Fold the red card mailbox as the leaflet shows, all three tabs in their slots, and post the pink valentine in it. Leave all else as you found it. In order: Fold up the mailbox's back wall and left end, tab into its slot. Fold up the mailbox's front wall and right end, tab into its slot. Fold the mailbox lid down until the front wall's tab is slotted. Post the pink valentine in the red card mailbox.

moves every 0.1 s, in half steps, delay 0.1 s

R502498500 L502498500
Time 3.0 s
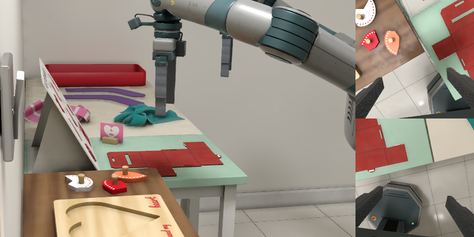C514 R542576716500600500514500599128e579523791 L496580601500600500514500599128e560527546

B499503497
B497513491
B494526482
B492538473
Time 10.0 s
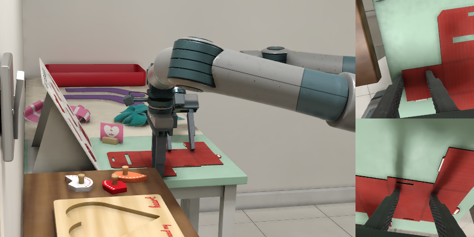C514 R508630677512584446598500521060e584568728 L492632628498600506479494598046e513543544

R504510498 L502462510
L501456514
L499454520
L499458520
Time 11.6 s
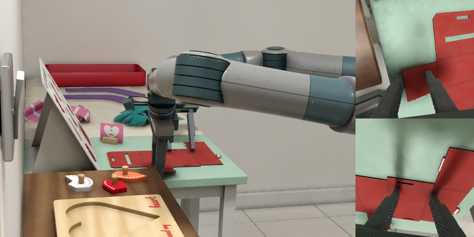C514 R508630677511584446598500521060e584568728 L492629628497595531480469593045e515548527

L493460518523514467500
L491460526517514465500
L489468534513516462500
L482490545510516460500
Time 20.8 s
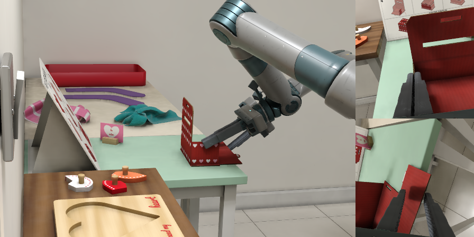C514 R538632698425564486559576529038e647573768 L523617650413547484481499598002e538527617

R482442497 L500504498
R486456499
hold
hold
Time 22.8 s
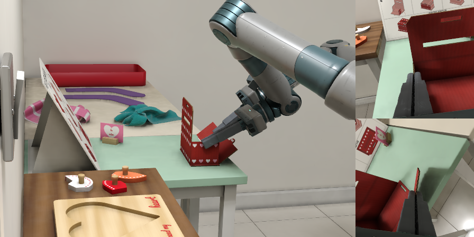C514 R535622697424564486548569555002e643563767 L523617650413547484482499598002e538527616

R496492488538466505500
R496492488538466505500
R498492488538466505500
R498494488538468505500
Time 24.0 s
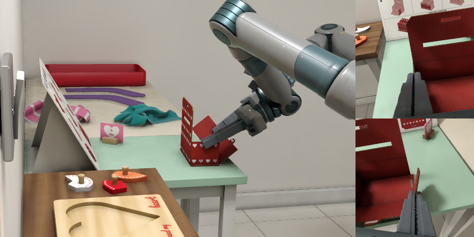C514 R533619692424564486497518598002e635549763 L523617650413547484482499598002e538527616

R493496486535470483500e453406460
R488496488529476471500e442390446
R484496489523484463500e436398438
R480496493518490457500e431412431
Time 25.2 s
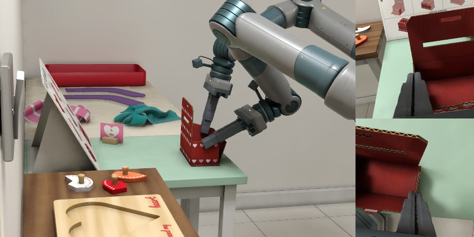C514 R525618689479598496481500598002e605524737 L523617650414548484481499598002e538527617

hold
hold
R494504498505500486500
R488506496507500474500
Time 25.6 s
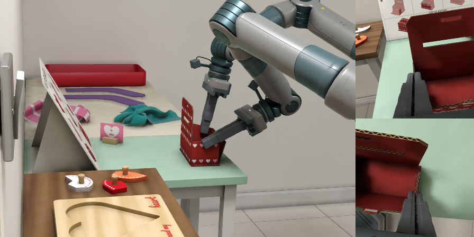C514 R524618689481598496481500598002e604524736 L523617650414548484481499598002e538527617

R484508495507500466500
R486508493507500466500
R488508496507500474500
R492510496505500478500
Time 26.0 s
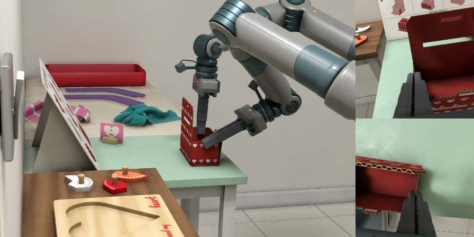C514 R522619688498600500480500598002e596526730 L523617650414548484481499598002e538527617

R494510496505500484500
R496510496502502490500
R498510498502502494500
hold
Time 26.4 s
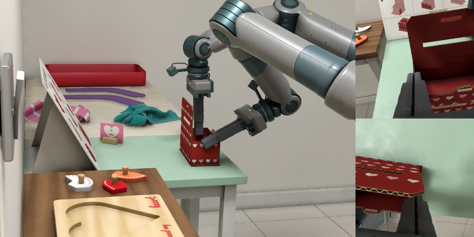C514 R521620688506600501480500598002e590529724 L523617650414548483481499598002e538527617

hold
hold
R500510498500502496540
R500510498500502496540
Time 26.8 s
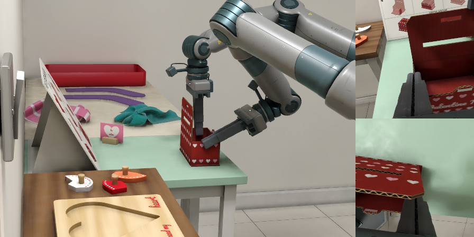C514 R521620688506600502480500598002e590529724 L523617650414548483481499598002e538527617

R500508498502500496535
R500498498502500500500
R502492498
R500474500500500504500e510484502
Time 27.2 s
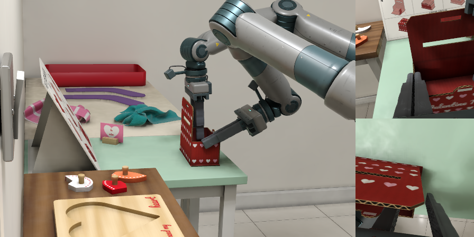C514 R521621688508600502480500598045e589530723 L523617650414548484481499598002e538527617

R500450498498500508500e518470505
R498414492498500512500e526454505
R497388482498500512500e530446499
R495370470e523440483
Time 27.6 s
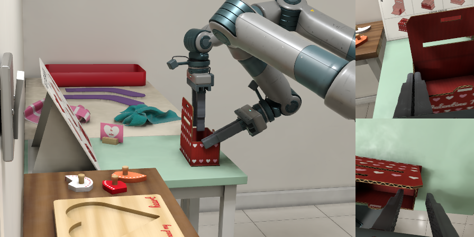C514 R521612687503600501480500598045e592525724 L523617650414548484481499598002e538527617

R492368456498500504500e509442464
R476382441
R459402428
R439440418
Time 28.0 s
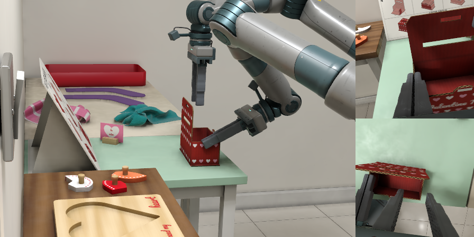C514 R517590679500600500480500598045e593514717 L523617650414548484481499598002e538527617

R429474415
R449514432
R482540455e471520469
R527546485
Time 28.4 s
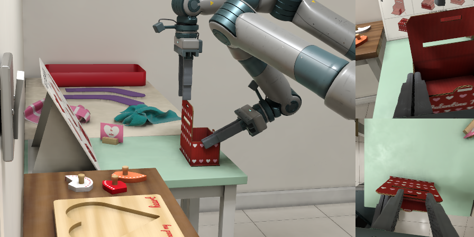C514 R508589667501600500480500598045e584517705 L523617650413548484481499598002e538527617

R562542504
R582556507
R584570509
R568576507
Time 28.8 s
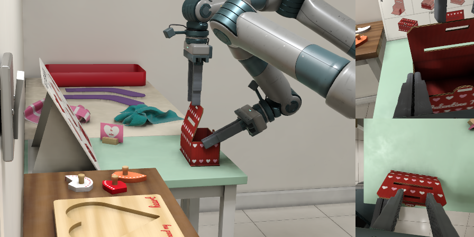C514 R518592669500600500480500598046e589514710 L523617650414548484481499598002e538527617

R546572502
R528540503e511506520
R518512501
hold
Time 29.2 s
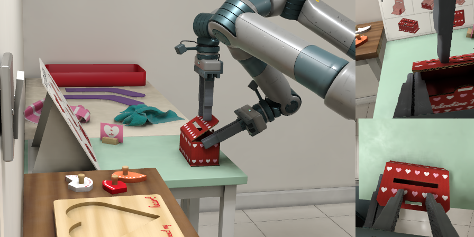C514 R525602670500600500480500598045e593515717 L523617650413548484482499598002e538527616

hold
hold
hold
L500500498500498498522
L504496498
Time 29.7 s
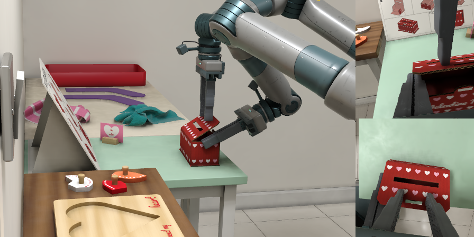C514 R526602670500600500480500598045e593515718 L523617650413548484482499598002e538527617

L516482501
L534466501
L548458488
R502500498 L551458468e528452501
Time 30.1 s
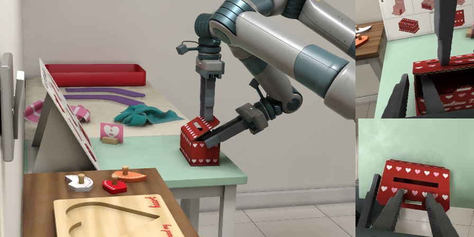C514 R526602670501600500480500598045e593515718 L526614650414548484481500598024e540524617

R506510500 L544466446502500494500e525436481
R512524500 L534474435503500486500e506438456
R518540501 L524484439505500478500e482454435
R518548501 L518488453505500478500
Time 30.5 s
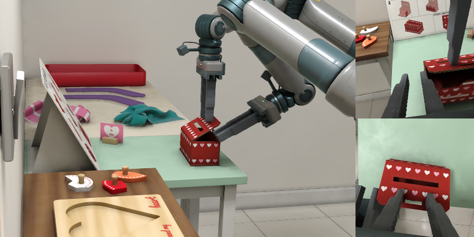C514 R526603670500600500480500598045e593515718 L533609644415551485482499598024e543516615

R514550501 L509492470503498484500
R510544500
R506536500 L504498494500500496500
R504528500
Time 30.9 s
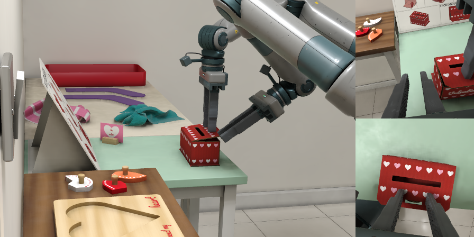C514 R529612670500600500480500598045e592519720 L535607637421559485481499598024e540512606

hold
hold
L500500500
hold
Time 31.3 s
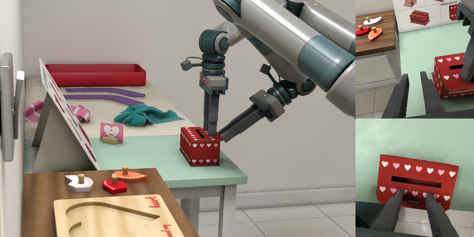C514 R529614670500600500480500598045e592519721 L535607637421560486482499598024e539512605

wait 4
L500500498
hold
hold
R502490500
R502468504500502500500
R495442514500512500500e514476499
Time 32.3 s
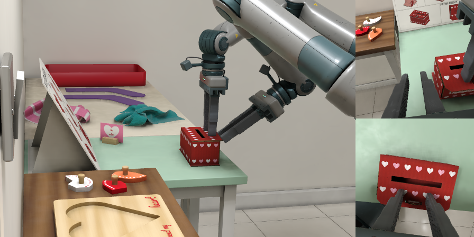C514 R529613670500600500480500598045e592519721 L535608637421560486482499598024e539512605

R487424526500522500500e518468497
R481424539500532500500
R474432551500540500500
R470438557500546500500 L500500500
